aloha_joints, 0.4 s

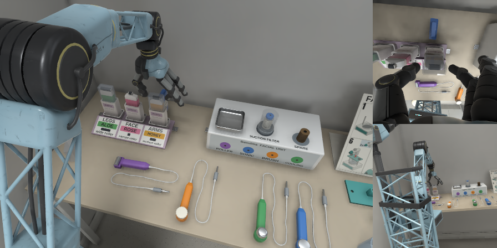R joints -14 25 6 90 -4 65 94, 711 208 189, 0 -2 -100, 30 -95 2, 70, tips 0 -48 176, 30 107 170, 0 45 178, -30 107 170. Torso joints 331. Camera 163 -264 831, 56 34 -75, 52 -86 -1
[-0.239, 0.437, 0.107, 1.579, -0.074, 1.135, 1.637, 0.46, 0.000, -0.048, 0.176, 0.030, 0.107, 0.170, 0.000, 0.045, 0.178, -0.030, 0.107, 0.170, 0.331]

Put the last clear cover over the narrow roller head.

[-0.288, 0.347, 0.126, 1.608, -0.073, 1.197, 1.663, 0.39, 0.000, -0.042, 0.176, 0.030, 0.124, 0.157, 0.000, 0.038, 0.178, -0.030, 0.124, 0.157, 0.331]
